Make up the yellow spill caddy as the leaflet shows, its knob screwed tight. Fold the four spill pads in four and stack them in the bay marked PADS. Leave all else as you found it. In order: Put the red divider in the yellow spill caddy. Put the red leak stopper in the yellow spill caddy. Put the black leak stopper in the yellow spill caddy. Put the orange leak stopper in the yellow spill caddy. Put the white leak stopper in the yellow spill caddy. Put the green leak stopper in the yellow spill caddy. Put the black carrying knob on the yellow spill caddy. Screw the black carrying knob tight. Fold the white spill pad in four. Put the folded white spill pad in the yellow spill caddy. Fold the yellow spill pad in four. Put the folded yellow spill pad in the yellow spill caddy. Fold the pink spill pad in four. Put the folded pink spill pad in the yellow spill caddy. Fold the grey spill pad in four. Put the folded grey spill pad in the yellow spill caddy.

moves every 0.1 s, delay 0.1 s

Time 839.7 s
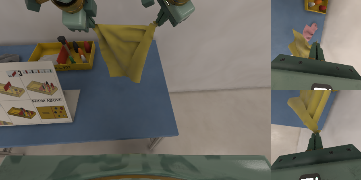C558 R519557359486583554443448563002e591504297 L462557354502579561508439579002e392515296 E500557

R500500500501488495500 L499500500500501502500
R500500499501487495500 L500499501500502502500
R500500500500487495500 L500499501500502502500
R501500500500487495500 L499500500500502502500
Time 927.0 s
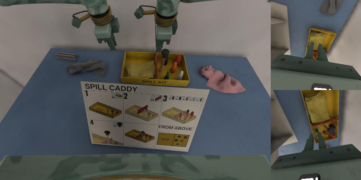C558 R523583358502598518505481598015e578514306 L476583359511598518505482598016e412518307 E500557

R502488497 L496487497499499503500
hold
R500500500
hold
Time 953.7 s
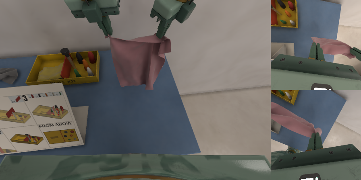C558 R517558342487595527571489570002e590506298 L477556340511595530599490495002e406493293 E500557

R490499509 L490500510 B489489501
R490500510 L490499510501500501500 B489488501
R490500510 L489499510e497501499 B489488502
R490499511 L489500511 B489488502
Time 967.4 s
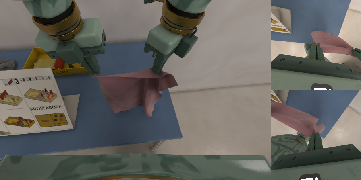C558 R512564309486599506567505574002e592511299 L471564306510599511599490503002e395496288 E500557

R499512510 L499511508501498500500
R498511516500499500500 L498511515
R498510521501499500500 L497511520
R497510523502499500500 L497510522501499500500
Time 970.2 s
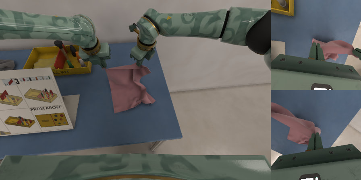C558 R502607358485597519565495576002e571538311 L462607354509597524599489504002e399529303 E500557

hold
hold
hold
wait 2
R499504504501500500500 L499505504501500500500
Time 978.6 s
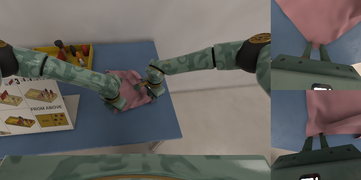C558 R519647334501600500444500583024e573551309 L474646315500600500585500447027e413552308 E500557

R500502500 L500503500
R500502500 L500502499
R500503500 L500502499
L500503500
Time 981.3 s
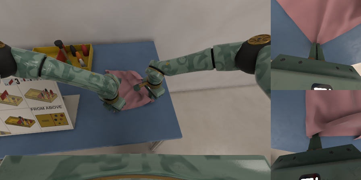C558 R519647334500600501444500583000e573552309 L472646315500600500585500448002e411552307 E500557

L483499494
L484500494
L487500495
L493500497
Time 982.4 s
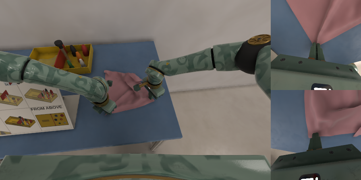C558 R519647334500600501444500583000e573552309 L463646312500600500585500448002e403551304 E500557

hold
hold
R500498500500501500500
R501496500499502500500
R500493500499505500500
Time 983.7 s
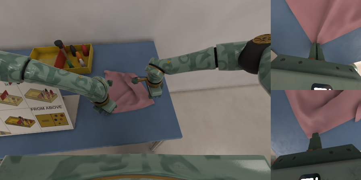C558 R518644333500600500484500599000e575551308 L463646312500600500585500448002e403551304 E500557

R499499498500518500500
R499499498500518499500
R498499498500518499500
R498500498500517500500
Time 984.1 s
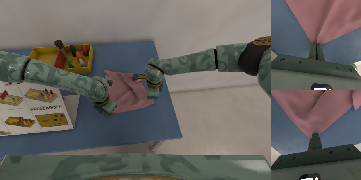C558 R518644332500600500512500599000e575553308 L463646312500600500585500448002e403551304 E500557

R499500497500515500500
R499499498500511500500
R499499499500508500500
R499500499500505500500
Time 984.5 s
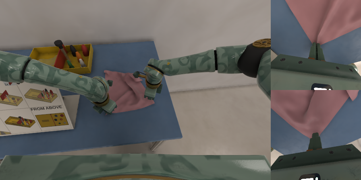C558 R517644332500600499532501595000e576554308 L463646312500600500585500448002e403551304 E500557

R500500500
hold
hold
R500499499500500500528
hold
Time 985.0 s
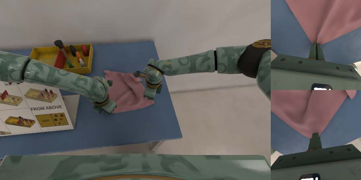C558 R517644332500600499534501594000e576554307 L463646312500600500585500448002e403551304 E500557

hold
R500500500
hold
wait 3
R500502499 L502499501
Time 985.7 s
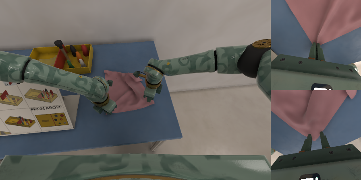C558 R517644332500600499535501594028e576554307 L463646312500600500585500448002e403551304 E500557

R499504498501499500500 L504498501
R499505498 L506498501
R499505498 L506499501
R499503499 L503499501
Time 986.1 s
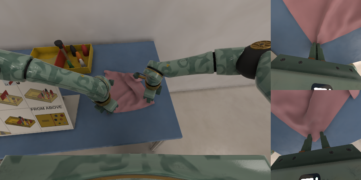C558 R517646331500600500534500594028e576555307 L465645312500600500585500448002e404551304 E500557

hold
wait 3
R500500499
R500501499
R500502499
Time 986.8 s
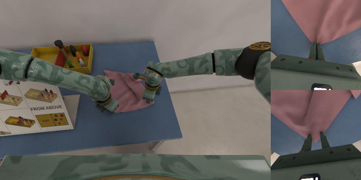C558 R516646331500600500534500594028e575556307 L466645313500600500585500448002e405551305 E500557

R500502500
R500502500
R500502500500500500497
R500502499500500500490
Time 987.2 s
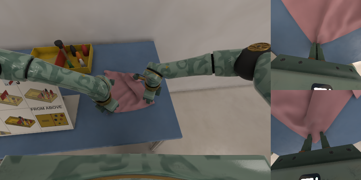C558 R516647331500600500534500594028e575556307 L466645313500600500585500448002e405551305 E500557

R500502499
R501502499500500500509
hold
hold
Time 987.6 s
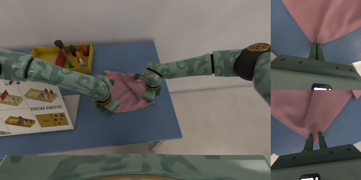C558 R516647331500600500534500594018e575556307 L466645313500600500585500448002e405551305 E500557

hold
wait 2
R500502499500500500490
R500502499500500500490
R501502499499500500491
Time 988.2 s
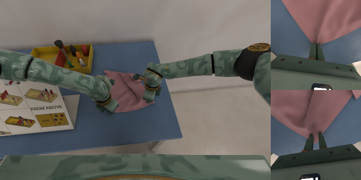C558 R516647331500600501534499594017e575556307 L466645313500600500585500448002e405551305 E500557

R501502499499500500491
R500502499500500500495
hold
hold
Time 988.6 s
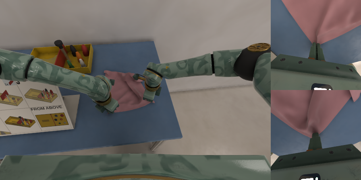C558 R516647331500600501534499594000e575556307 L466645313500600500585500448002e405551305 E500557

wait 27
R501503499
hold
R500502499
hold
hold
hold
hold
hold
hold
hold
hold
hold
hold
hold
hold
hold
hold
hold
hold
hold
hold
hold
hold
hold
R500495499
R500491499
R499492500
R497495499
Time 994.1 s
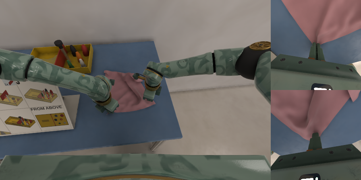C558 R516646331500600501533500594000e575555307 L466645313500600500585500448002e405551305 E500557

hold
hold
hold
R498500499500500500540
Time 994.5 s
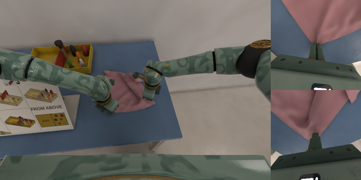C558 R516644331500600500534500594000e575554307 L466645313500600500585500448002e405551305 E500557

R497500499
hold
hold
hold
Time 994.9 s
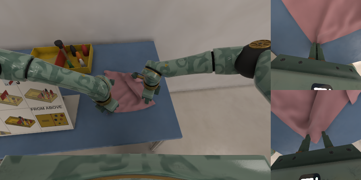C558 R515644331500600500534500594040e574555308 L466645313500600500585500448002e405551305 E500557

R499501499500501499500
R498503499
R498504499
R499504498
hold
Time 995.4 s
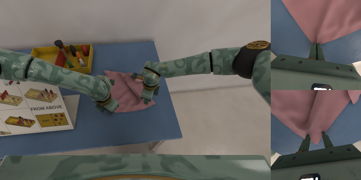C558 R514646330501600500534499594040e573555308 L466645313500600500585500448002e405551305 E500557

hold
R499500500
hold
hold
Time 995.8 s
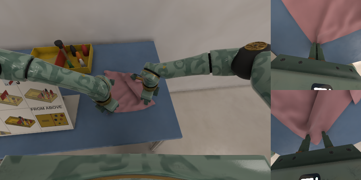C558 R514646330500600500534499594040e573556308 L466645313500600500585500448002e405551305 E500557

hold
R500501500
R500503500
R500503499
R500503499
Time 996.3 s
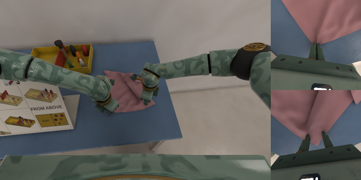C558 R514647330500600500534500594040e573556308 L466645313500600500585500448002e405551305 E500557

hold
R501503499499501500500
hold
hold
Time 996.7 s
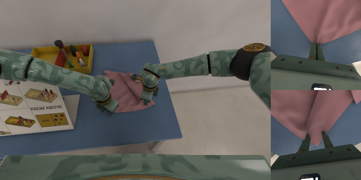C558 R514647330500600500535500594040e573557308 L466645313500600500585500448002e405551305 E500557

R501503499500500500490
R501502499499500500490
R500502499499500500490
R500503499500500500490
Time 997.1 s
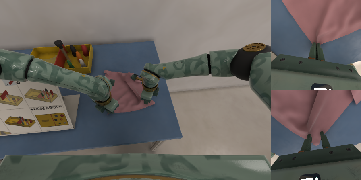C558 R514647330500600500535500594030e573557308 L466645313500600500585500448002e405551305 E500557

R501503499500500500490
R501503499499500500490
R501503499499500500491
R501502499499500500495
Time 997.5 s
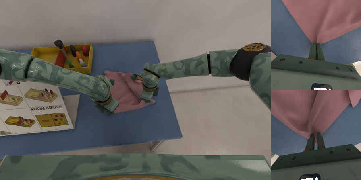C558 R514647331500600500535500594011e573557308 L466645313500600500585500448002e405551305 E500557

R501503499500500500495
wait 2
R500502499
hold
R501503499
hold
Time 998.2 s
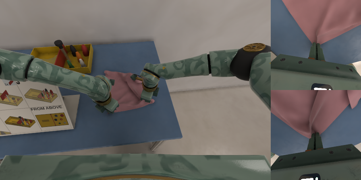C558 R514647330500600501535499594002e573557308 L466645313500600500585500448002e405551305 E500557

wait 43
R501494499 L500493500
R501485498500501500500 L500485500
R501477499500502501500 L500480500501500499500
R502475498500502501500 L500478500
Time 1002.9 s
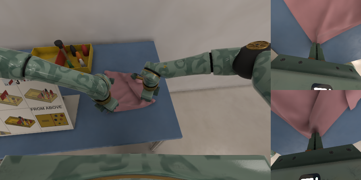C558 R514644330500600501535499594002e574555308 L466642313500600500585500448002e404549305 E500557

R502474498500502501500 L500476500501501499500
R502473497500503501500 L500474500
R502471497500503501500 L500472500501501500500
R502469496501503501500 L500470499501501500500
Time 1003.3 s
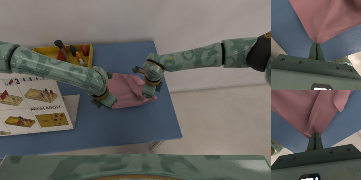C558 R515633329498600501539500592002e579548308 L465632313502600502585500447002e401542304 E500557

R503469494501505501500 L500469499501501499500
R503468493500505501500 L500468499501502499500
R504467493500505501500 L500466499
R504466492500506501500 L500466498500502500500
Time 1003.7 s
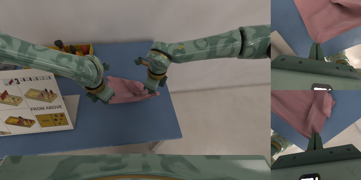C558 R516619327496600503545499589002e584540307 L465618312503600504584500445002e398533303 E500557

R504466491500506501500 L500466497501502500500
R504465491500505501500 L500465497501502499500
R503465491500504500500 L501465497500502499500
R503466492500504500500 L501465497500502500500
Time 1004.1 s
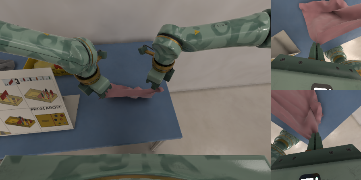C558 R517604323494600504552500585002e589532305 L465603311504600506582500443002e395523300 E500557

R502466492500504501500 L501466496501501500500
R503467491500504501500 L501466496501501500500
R503467491500503500500 L501467496501501500500e498476490
R502467491500503500500 L501467495
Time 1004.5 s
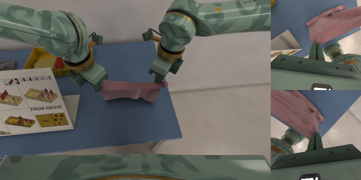C558 R519589320493600505557500582002e592523303 L466588310505600507581500441002e394513296 E500557

R502469491501503500500 L501468495500501499500
R502470491501502500500 L501470495
R501471492500502500500 L501472494501500500500
R502473492500502500500 L501472494
